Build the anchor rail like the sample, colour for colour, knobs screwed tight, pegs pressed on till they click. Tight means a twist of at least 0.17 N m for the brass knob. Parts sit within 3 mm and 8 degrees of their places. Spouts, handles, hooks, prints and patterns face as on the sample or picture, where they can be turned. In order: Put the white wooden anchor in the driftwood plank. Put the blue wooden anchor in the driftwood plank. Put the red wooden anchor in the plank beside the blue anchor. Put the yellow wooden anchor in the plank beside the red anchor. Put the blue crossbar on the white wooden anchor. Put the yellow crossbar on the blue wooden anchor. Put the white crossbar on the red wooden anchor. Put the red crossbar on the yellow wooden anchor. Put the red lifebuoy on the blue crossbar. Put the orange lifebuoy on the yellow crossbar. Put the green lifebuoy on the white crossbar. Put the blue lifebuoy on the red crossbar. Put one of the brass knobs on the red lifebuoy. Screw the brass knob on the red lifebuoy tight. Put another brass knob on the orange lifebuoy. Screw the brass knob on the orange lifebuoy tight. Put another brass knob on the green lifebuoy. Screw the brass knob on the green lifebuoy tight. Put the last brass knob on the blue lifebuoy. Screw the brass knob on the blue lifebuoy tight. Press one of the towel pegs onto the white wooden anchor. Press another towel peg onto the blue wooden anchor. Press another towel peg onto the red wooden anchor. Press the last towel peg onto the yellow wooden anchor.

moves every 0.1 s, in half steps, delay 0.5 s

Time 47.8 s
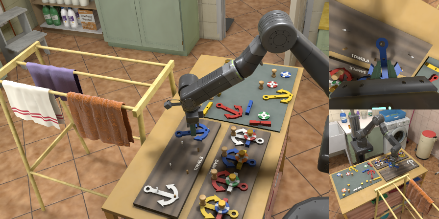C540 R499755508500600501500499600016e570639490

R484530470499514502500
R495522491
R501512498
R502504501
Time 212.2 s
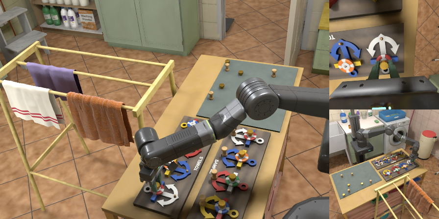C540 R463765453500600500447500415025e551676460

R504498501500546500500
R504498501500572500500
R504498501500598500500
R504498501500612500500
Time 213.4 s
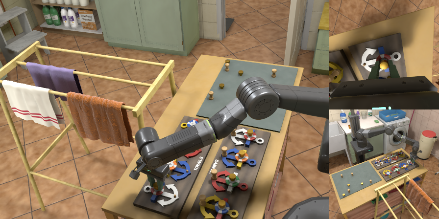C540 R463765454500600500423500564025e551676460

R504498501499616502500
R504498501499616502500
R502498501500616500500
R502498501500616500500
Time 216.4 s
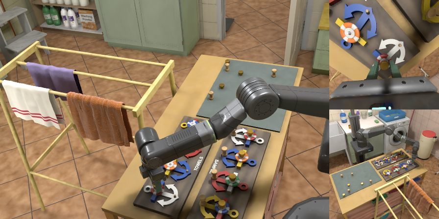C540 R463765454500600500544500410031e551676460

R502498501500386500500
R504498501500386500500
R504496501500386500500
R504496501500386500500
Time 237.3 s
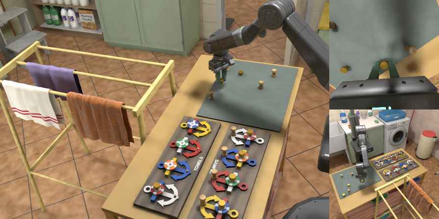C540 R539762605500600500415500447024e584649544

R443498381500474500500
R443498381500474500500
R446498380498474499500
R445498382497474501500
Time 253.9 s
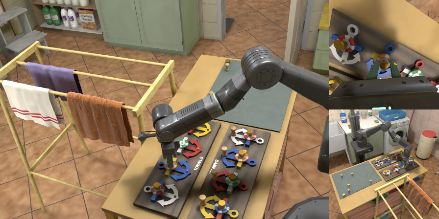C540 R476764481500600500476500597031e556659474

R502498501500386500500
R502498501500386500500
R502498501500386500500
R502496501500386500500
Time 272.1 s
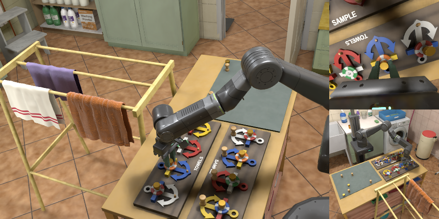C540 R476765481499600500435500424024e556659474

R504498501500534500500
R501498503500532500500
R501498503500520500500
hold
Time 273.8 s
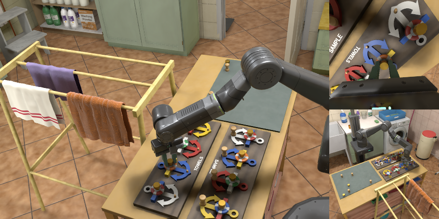C540 R476765481500600500407500464024e556659474

hold
R502494501
R502480501
R502462501
R498436493
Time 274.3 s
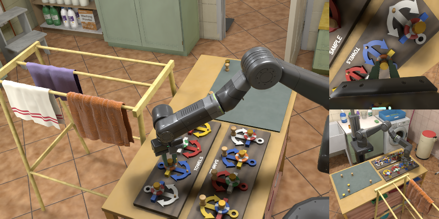C540 R476765481500600500406500465034e556659475

R495420481
R480426451
R468448423
R459478402
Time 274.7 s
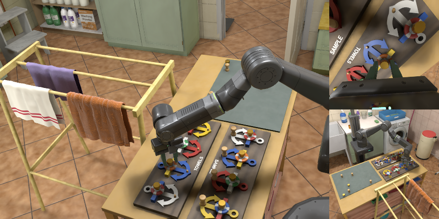C540 R476763481500600500406500466034e557658475

R458500398
R469520421
R482534452
R493548480
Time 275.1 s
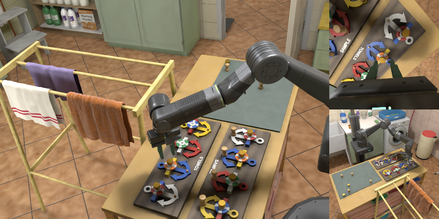C540 R474749476500600500406500466034e559654472

R498556493
R503556499
R504548501
R504532501
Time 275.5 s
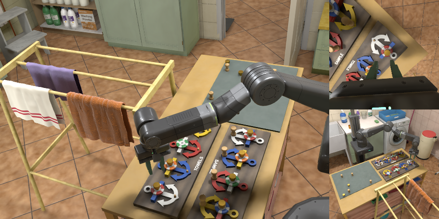C540 R465748456500600500406500466034e555666462

R502518501499500502479
hold
hold
hold
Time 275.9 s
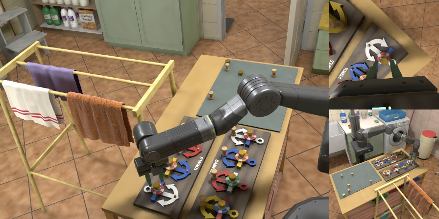C540 R463759453500600500406500466034e552674460

hold
hold
hold
hold
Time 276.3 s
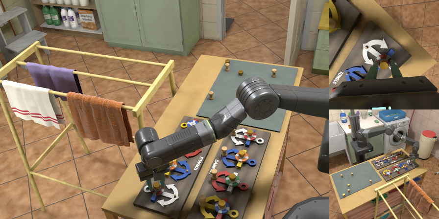C540 R463765453500600500406500466034e551676460

R504498501500528500500
R502498501500558500500
R502498501500572500500
R504498501500572500500
R504498501500570500500
R504498501500568500500
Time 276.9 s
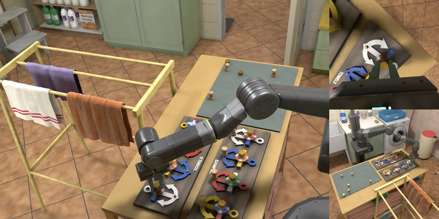C540 R463765453500600500405500468024e551676460

R504498501500544500500
hold
hold
R502498501
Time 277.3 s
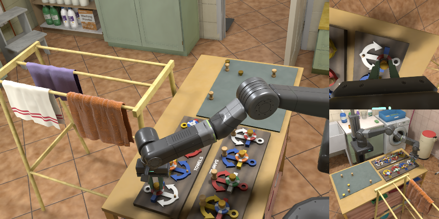C540 R463765453500600500402500517024e551676460

hold
hold
hold
hold
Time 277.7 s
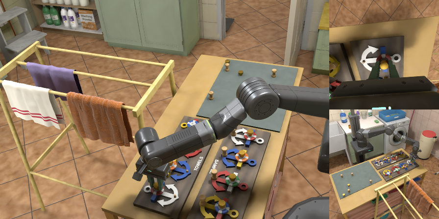C540 R463765454500600500409500542024e551676460

hold
hold
hold
R502498501500500500510
R502498501500500500509
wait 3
R504496501
hold
hold
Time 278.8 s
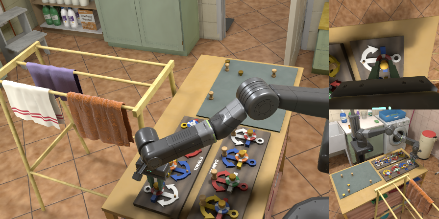C540 R463765453500600500409500542034e551676460

hold
hold
hold
R504480501
R505464504
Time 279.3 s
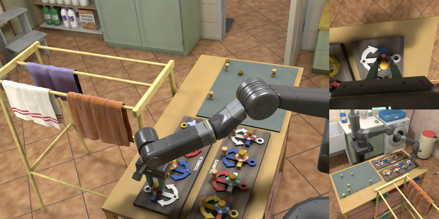C540 R463765454500600500409500542033e551676460

R511454515
R520456531500500500504
R537466564
R553480594500498500500
R564492611500496500500
R569498615500496500500
R570500618500496500500
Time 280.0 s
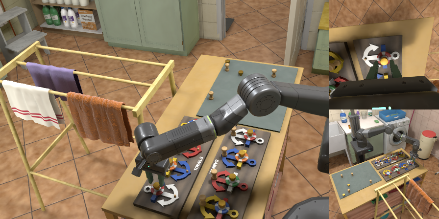C540 R464759455500600500409500542033e553672461

R569500619
R569500619500498500500
R568500617500496500500
R568500617
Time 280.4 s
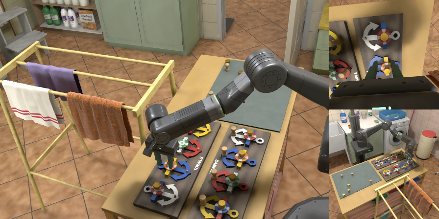C540 R474754472500600500409500541037e559656470

R567502619503496499500
R569502619
R570500618500498500500
R568500617500496500500
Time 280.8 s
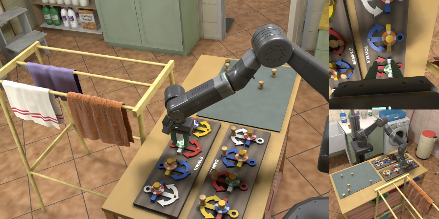C540 R489755498499600499408500539037e565644484

R568502617
R568502617
R568500617500496500500
R568500617
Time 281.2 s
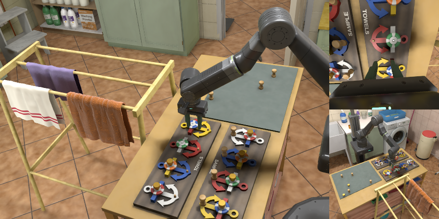C540 R504756523500600500407500536037e571638497

R568502617502496501500
R568502617
R568502617501498498500
R568502617501496498500
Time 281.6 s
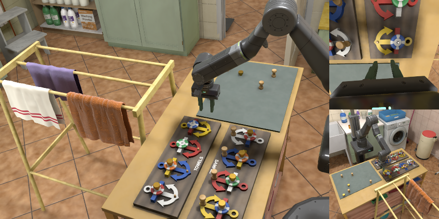C540 R519756548500600500406500534037e577635511

R568502617
R567500614502498501500
R567500614502496501500
R567502614
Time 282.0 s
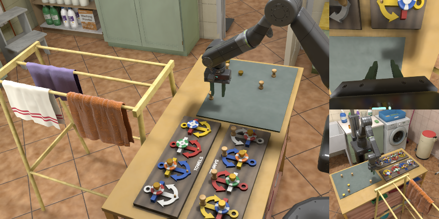C540 R534757573499600500405499531037e584636525

R567504614500498500500
R564510606500498500500
R556516593503496499500
R536524561
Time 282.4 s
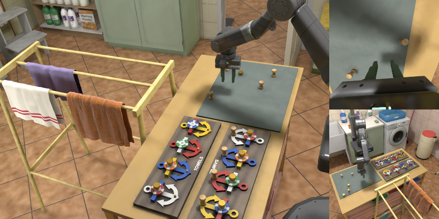C540 R549757599499600500404500529037e590639540

R518530531
R506524511
R502512501
hold
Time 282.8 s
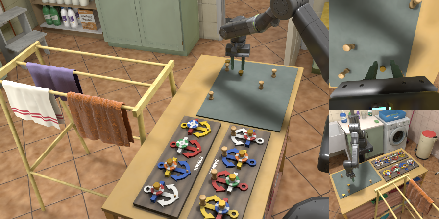C540 R563759623499600499404500527037e597647555

hold
R501498496
hold
R501498498
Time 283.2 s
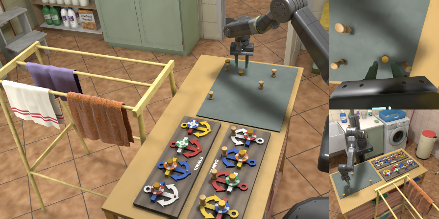C540 R569765633500600500403500526037e598654561

hold
R499504497
R496512499
R496522499
R499532497
R499532497
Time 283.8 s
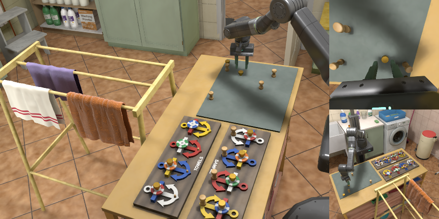C540 R569765633500600500403500526037e598654561

R501524498
R501514498
hold
hold
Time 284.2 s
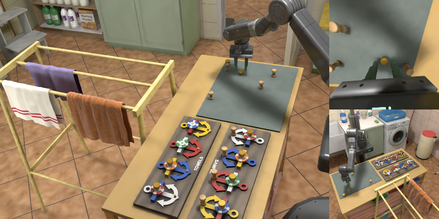C540 R568769633500600500403500526037e597656562

R501498498500500500483
hold
hold
R501496496
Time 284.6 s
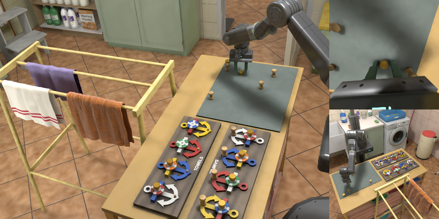C540 R568774633500600500403500526037e596659564

hold
hold
R501498498
R501498498500500500495
hold
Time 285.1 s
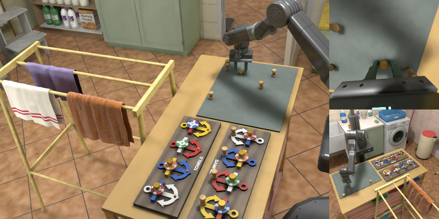C540 R568774633500600500403500526037e596660564

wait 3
R500496496
hold
R500498496
hold
hold
R501480496
R500460496
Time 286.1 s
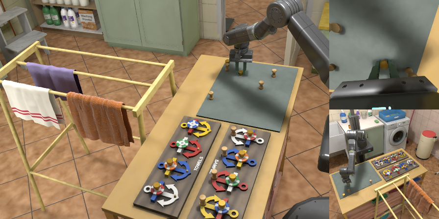C540 R568774633500600500403500526024e596659564

R493432484500496500500
R485418468500488500500
R466424439500478500500
R448444413500468500500
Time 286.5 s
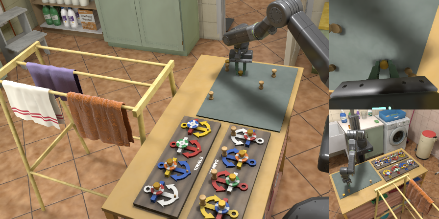C540 R568774632500600500403500526024e596659564

R436468395500462500500
R432486388500460500500
R431496385500458500500
R431498385500456500500
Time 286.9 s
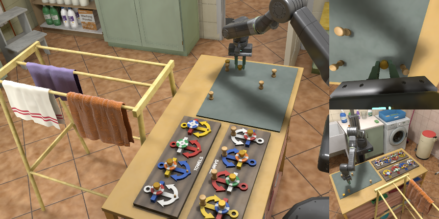C540 R566762629500600500402500522024e597651559

R429498384497458501500
R430498382497458501500
R432498383500458500500
R431498385500458500500
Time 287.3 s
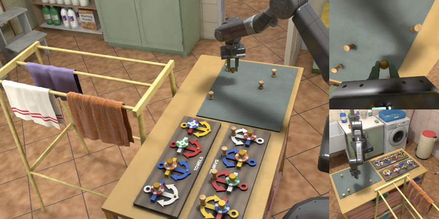C540 R552754609500600500400500496024e592641545

R431500385500456500500
R431498385499456502500
R431498385499458502500
R431498385500458500500
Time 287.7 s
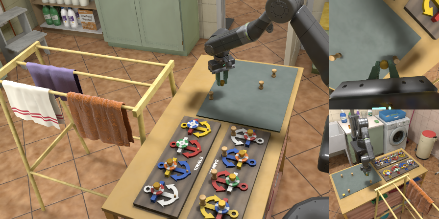C540 R537754584500600500407500464024e585637531

R431498385498458499500
R431498385497458501500
R430498387499458502500
R430500387500458500500
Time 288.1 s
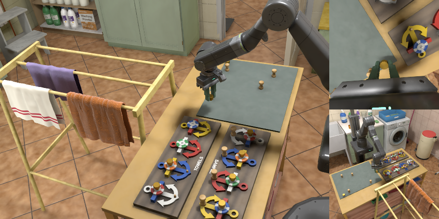C540 R521754560500600500423500436024e579636517

R436506395500460500500
R445512410499466502500
R464522439499478502500
R483530467499488502500
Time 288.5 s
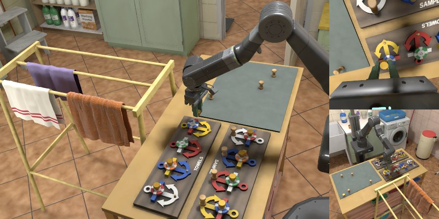C540 R505754535500600500447500415024e572639503

R495526490
R502514501
hold
R502500501
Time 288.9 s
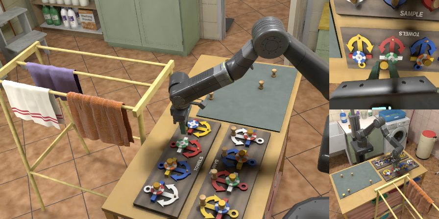C540 R491756513500600501474501403024e565645491

hold
hold
hold
hold
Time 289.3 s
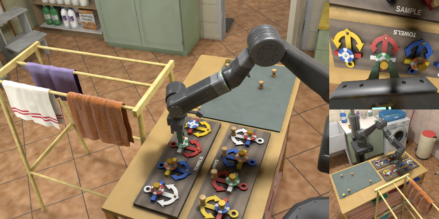C540 R488761508500600500479500402024e562649489

R503498503
R504498506
hold
hold
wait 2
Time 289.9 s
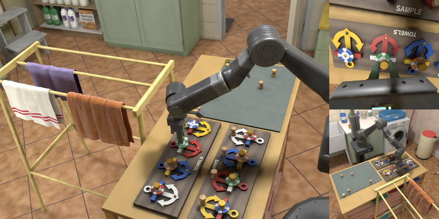C540 R488761508500600500479500402024e562649489

R502500501
R502502501
R504506501
R504508501
R502508501
R502506501
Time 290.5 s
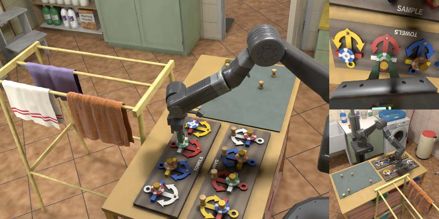C540 R488761509500600500479500402024e562649490

hold
hold
R504500500498546499500
R504498500498594499500
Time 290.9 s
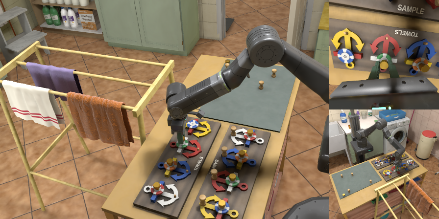C540 R488763509500600500479500402024e561650490

R504498500500612500500
R504498500500614500500
R504498500500614500500
R504498500500614500500
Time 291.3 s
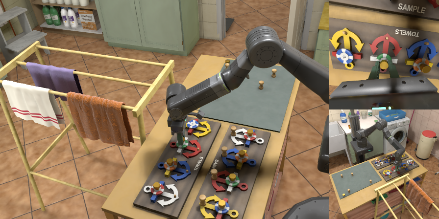C540 R488764509500600500479500402024e561650490

R503498499500614500500
R503498499500614500500
R503498499500614500500
R503498499500614500500
